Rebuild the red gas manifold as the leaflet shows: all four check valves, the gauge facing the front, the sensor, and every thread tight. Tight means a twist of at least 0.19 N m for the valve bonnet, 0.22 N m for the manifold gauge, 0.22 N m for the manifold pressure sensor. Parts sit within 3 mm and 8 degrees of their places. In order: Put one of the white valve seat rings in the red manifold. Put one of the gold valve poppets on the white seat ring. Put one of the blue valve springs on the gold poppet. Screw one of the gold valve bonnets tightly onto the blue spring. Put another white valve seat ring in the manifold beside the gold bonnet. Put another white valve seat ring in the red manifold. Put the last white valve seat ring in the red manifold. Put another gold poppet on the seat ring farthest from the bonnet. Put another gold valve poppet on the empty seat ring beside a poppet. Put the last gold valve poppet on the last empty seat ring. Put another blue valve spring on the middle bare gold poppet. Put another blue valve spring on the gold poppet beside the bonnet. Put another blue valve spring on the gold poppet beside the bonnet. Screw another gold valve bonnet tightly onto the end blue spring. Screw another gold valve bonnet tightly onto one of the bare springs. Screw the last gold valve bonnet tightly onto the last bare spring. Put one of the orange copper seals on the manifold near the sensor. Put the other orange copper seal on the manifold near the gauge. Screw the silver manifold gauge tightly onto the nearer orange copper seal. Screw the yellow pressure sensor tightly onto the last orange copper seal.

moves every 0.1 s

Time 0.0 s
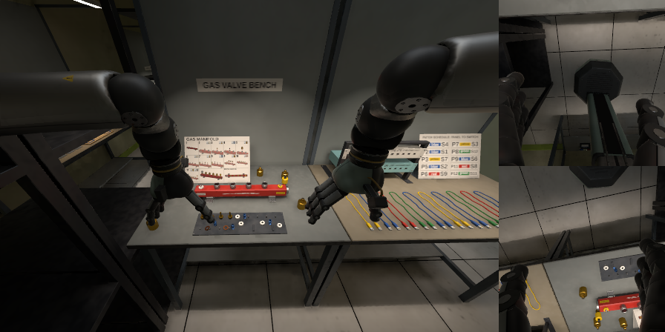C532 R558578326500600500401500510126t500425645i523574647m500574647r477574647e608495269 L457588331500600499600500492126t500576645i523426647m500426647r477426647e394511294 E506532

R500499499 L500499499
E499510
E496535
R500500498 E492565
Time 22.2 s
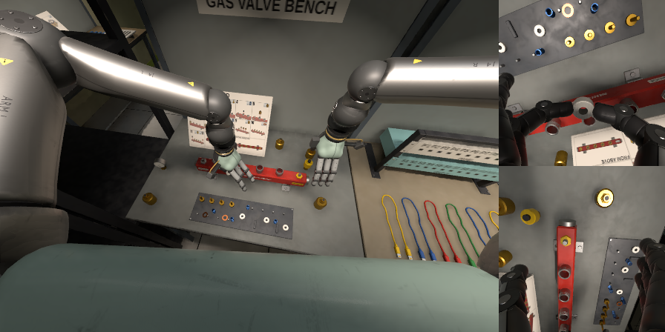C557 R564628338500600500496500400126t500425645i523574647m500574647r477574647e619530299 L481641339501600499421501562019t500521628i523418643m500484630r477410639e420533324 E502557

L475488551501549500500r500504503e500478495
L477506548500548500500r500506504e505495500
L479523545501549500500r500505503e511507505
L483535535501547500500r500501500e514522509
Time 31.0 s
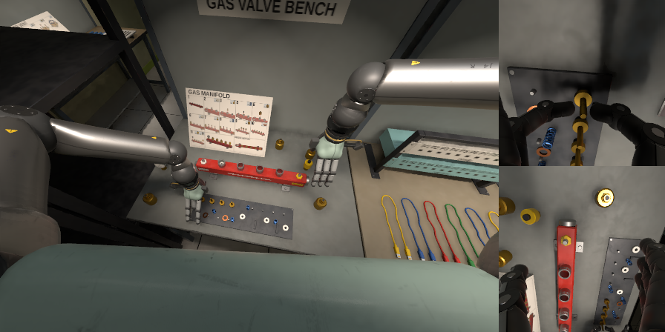C557 R564628338500600500496500400126t500425645i523574647m500574647r477574647e619530299 L447680325500600499517501599013t500517629i523401632m500486631r477398629e391562311 E502557

Lt500495500m500505500
Lm500505500
Lt500497500m500505500
Lt500501499m500501499
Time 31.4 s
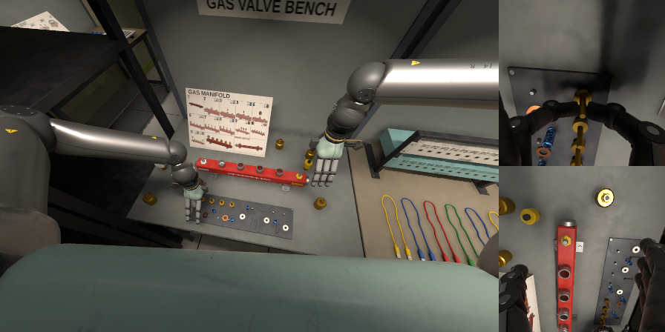C557 R564628338500600500496500400126t500425645i523574647m500574647r477574647e619530299 L447680325500600499517501599005t500513629i523401633m500491631r477397629e391562311 E502557

Lt500499498i500498498m500503497r500504503
L500497499i500501501r500506505
L500494499t500497499i500502502m500504498r500506505
L501486500i500502502r500506505
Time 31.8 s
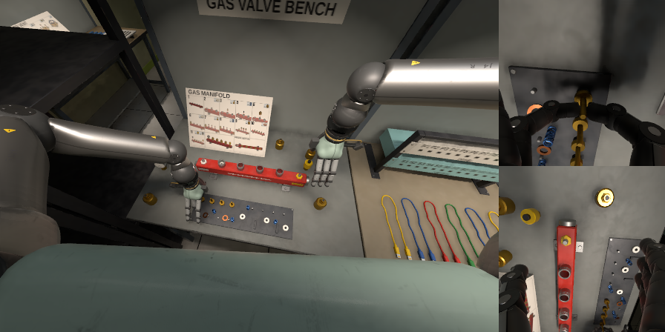C557 R564628338500600500496500400126t500425645i523574647m500574647r477574647e619530299 L447679325500600499517501599005t500513628i523403634m500491630r477402633e391561311 E502557

L502476502i500502502r500506505
L507466511r500507505
L514459523r500504503
L521460534e521476517
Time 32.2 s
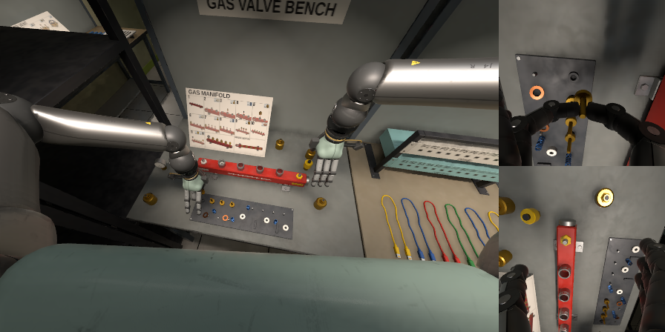C557 R564628338500600500496500400126t500425645i523574647m500574647r477574647e620530299 L451666330501600499517500599004t500513629i523406636m500491630r477409639e392554312 E502557

L527466544i500501501r500501501e533478521
L531474549
L531482550r500499499
L529487546501500500500r500497498
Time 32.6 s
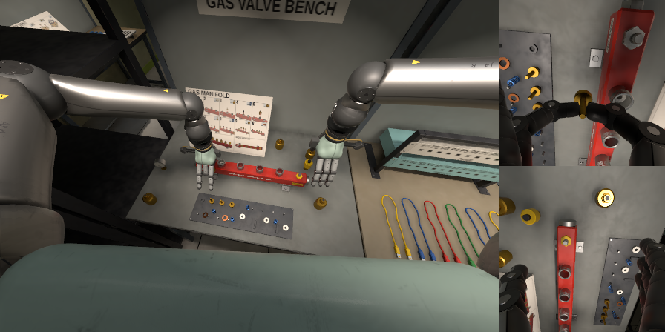C557 R564628338500600500496500400126t500425645i523574647m500574647r477574647e619529299 L463654351501600499516501599004t500513629i523406637m500491630r477410639e406546321 E502557

L524493537
L516497524r500500499
L506499510r500499499
L500499501r500501500
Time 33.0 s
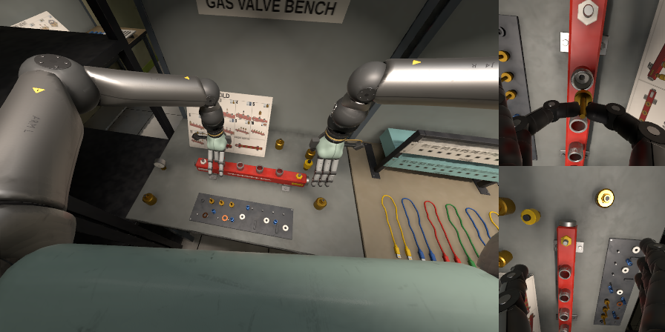C557 R563628338500600500496500400126t500425645i523574647m500574647r477574647e619529298 L470652363500600499516501599004t500513629i523407637m500491630r477408638e417546325 E502557

Lr500504502
hold
Lr500504503
L499500499
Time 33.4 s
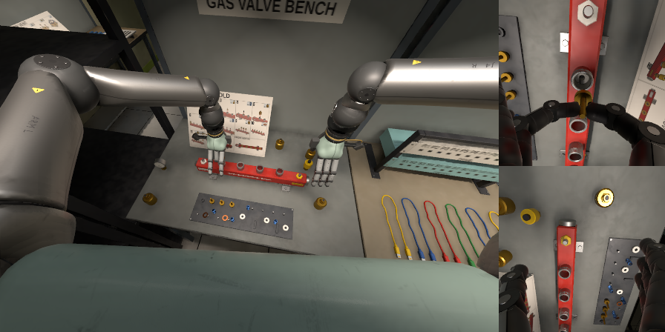C557 R564628338500600500496500400126t500425645i523574647m500574647r477574647e619529299 L470652363501600499516500599004t500513629i523407637m500491630r477412640e417546325 E502557

L496503498
L494506498
L494509498r500499499
L496510498
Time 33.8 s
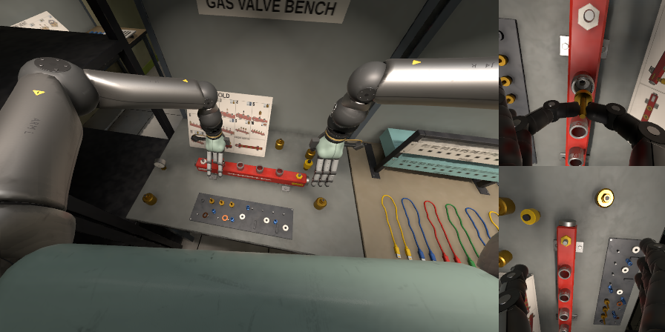C557 R564628338500600500496500400126t500425645i523574647m500574647r477574647e619529299 L468655363501600499516500599004t500513629i523407637m500491630r477413641e416548325 E502557

L498510498
L500509499r500501500
L500508499
L500508499
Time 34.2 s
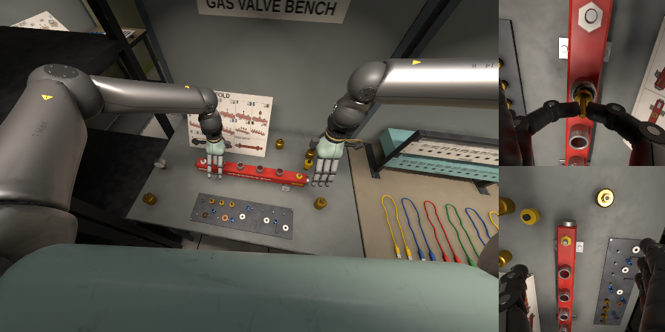C557 R564628338500600500496500400126t500425645i523574647m500574647r477574647e619529299 L468659362500600499516501599004t500513629i523407637m500491630r477414641e416551325 E502557

L499508499
L499508499
L500505499
L500503500
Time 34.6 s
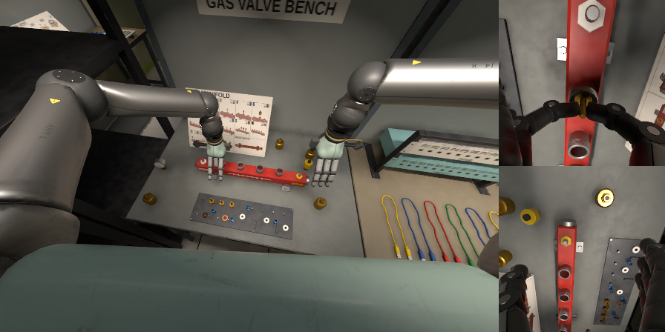C557 R564628338500600500496500400126t500425645i523574647m500574647r477574647e619529299 L468663362500600499517501599004t500513629i523407637m500491630r477414641e417553325 E502557

hold
hold
hold
hold
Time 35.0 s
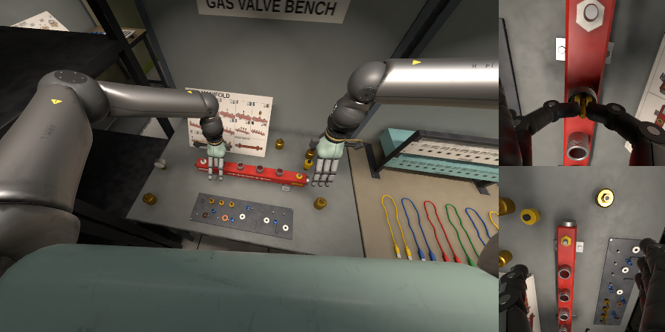C557 R564628338500600500496500400126t500425645i523574647m500574647r477574647e619529299 L468663363500600499516501599004t500513629i523407637m500491630r477414641e417553325 E502557

L499500499500499500500m500503499
Lt500499500m500501500
L500499498t500501500m500499500
hold
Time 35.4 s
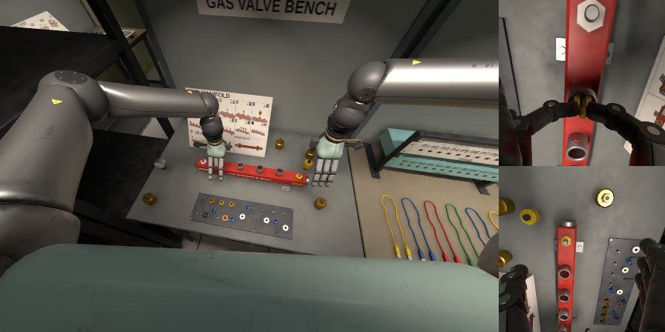C557 R564628338500600500496500400126t500425645i523574647m500574647r477574647e619529299 L468663363500600499516501599005t500513629i523407637m500490631r477414641e417553325 E502557

Lt500501500m500499500
L499499499t500502500m500499500
L499497499t500504500m500497500
L499494499t500507500i500497498m500493500r500495497
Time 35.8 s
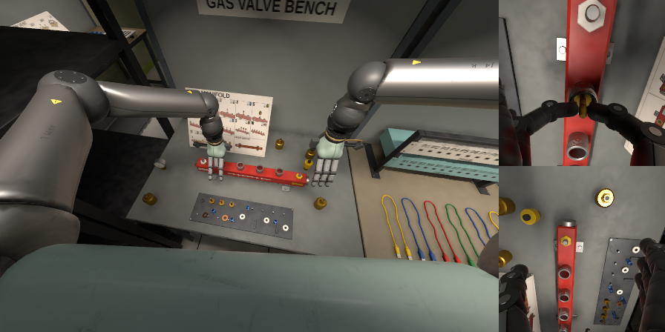C557 R564628338500600500496500400126t500425645i523574647m500574647r477574647e619529299 L468663363500600499516501599009t500515629i523407637m500489631r477414641e417553325 E502557

L500487499500501500500i500494495m500492500r500490494
L499480496i500495496r500488492
L497476483t500501500m500497500r500490493e490483496
L496478466i500496497r500493495
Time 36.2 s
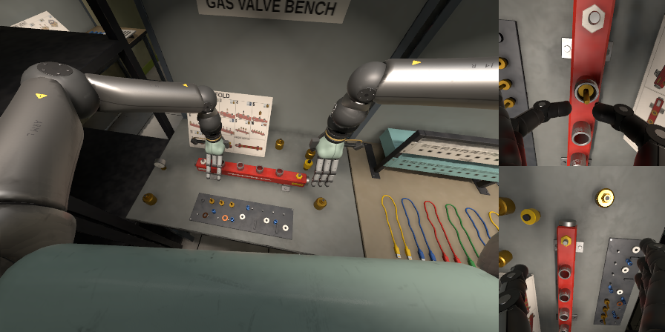C557 R564629338500600500496500400126t500425645i523574647m500574647r477574647e619530298 L467656360500600499517501599022t500521629i523403634m500481631r477402633e414548324 E502557

L494489450i500496496
L493501439i500496496r500498498
L493512437
L493522438e487514494
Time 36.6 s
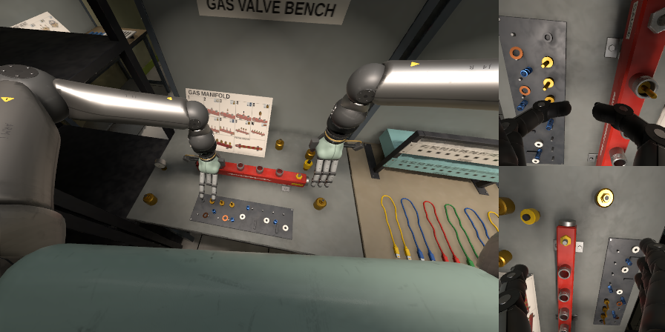C557 R564629338500600500496500400126t500425645i523574647m500574647r477574647e619530299 L465656336500600500517500599022t500520629i523399630m500481631r477400631e404549320 E502557

L494531443r500497497
L495535450
L496535460499499500500i500499500
L497529473
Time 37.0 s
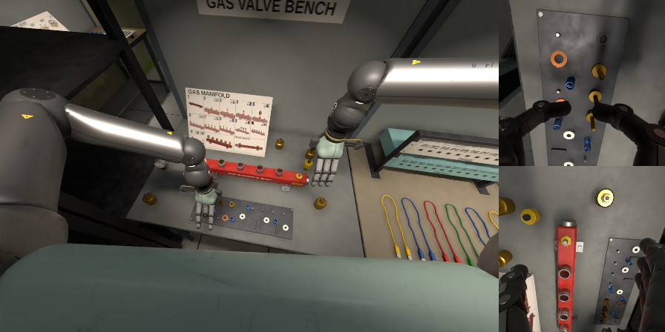C557 R564628338500600500496500400126t500425645i523574647m500574647r477574647e619529299 L463669315500600500516500599022t500520629i523398629m500481631r477399631e401559318 E502557

L498517486
L500505495
hold
hold
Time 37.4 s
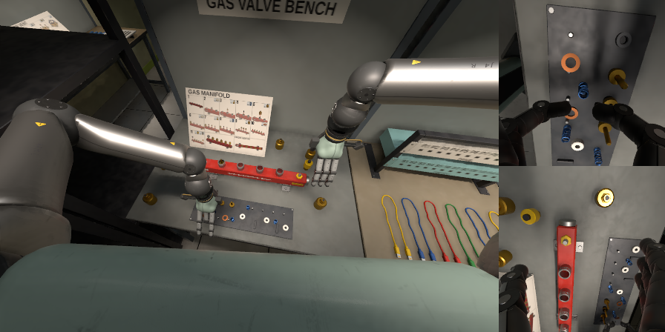C557 R564628338500600500496500400126t500425645i523574647m500574647r477574647e619529299 L463674311500600499516501599022t500520629i523397629m500481631r477399631e402563318 E502557

L499506500
L498513500
L498516499
L499515500
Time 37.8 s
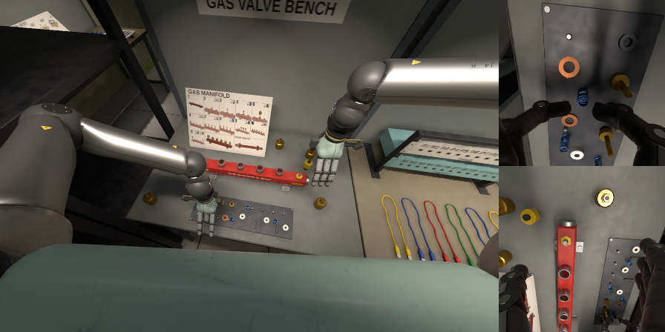C557 R564628338500600500496500400126t500425645i523574647m500574647r477574647e619529299 L463679311500600499516501599022t500520629i523397629m500481631r477399631e402566317 E502557

L500512499
L500508499
L500504499
L500501499
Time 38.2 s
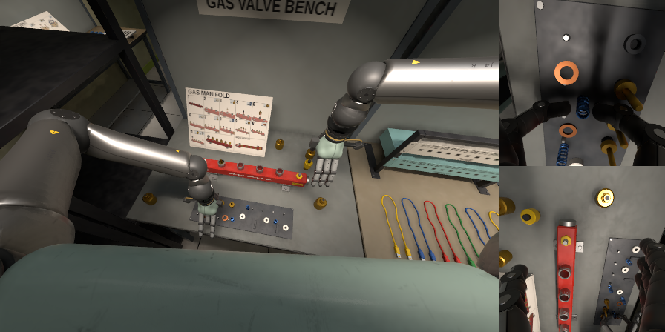C557 R564628338500600500496500400126t500425645i523574647m500574647r477574647e619529299 L462683311500600499516501599022t500520629i523397629m500481631r477399631e402568317 E502557

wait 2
Lt500497500m500503500r500498498
Lt500495500m500505500
Lm500505500
Lt500496500m500505500
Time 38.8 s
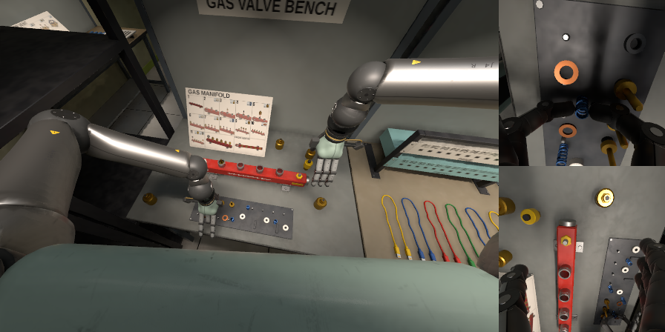C557 R564628338500600500496500400126t500425645i523574647m500574647r477574647e619529299 L463683311500600499516501599013t500516629i523397629m500485631r477400632e402568317 E502557

Lt500497500m500505500
Lt500502500m500501500
Lt500500499i500503502m500503498r500499499
Lt500499498i500506505r500502501
